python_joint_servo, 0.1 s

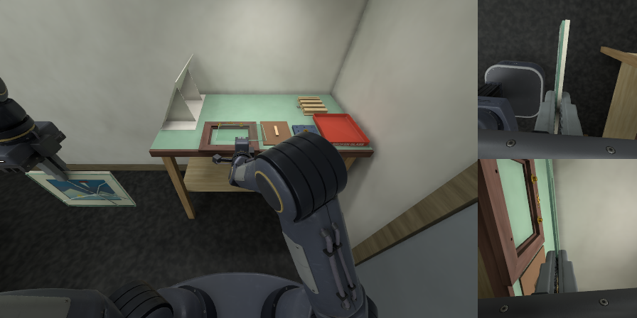R joints -57 49 -35 109 41 -43 -108, 607 -9 987, 98 0 -18, 18 0 98, 2. L joints -28 -4 -45 80 -22 96 69, 330 438 1109, 0 0 -100, 100 0 0, 6. Torso joints 435. Base. Head 0 46. Camera 53 2 1450, 70 0 -72, 0 -100 0
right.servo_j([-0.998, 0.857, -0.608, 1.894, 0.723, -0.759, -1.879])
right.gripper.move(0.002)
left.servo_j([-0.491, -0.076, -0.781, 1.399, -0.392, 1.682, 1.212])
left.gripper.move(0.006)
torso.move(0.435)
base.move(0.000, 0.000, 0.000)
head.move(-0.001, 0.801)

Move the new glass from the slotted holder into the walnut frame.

right.servo_j([-0.997, 0.865, -0.606, 1.892, 0.721, -0.768, -1.873])
right.gripper.move(0.000)
left.servo_j([-0.491, -0.075, -0.781, 1.397, -0.391, 1.684, 1.211])
left.gripper.move(0.000)
head.move(0.002, 0.800)
